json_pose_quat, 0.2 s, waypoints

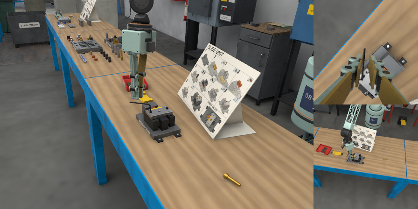R 979 -206 146, 11 11 -99, -81 -57 -15, 16. Camera 1316 643 580, -40 -79 -47, -90 44 1
{"arm": {"position": [0.979, -0.206, 0.146], "rotation": [0.074, -0.886, 0.458, -0.027], "gripper": 0.016}}

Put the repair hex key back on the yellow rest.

{"arm": {"position": [0.971, -0.209, 0.144], "rotation": [0.287, -0.862, 0.417, -0.035]}}
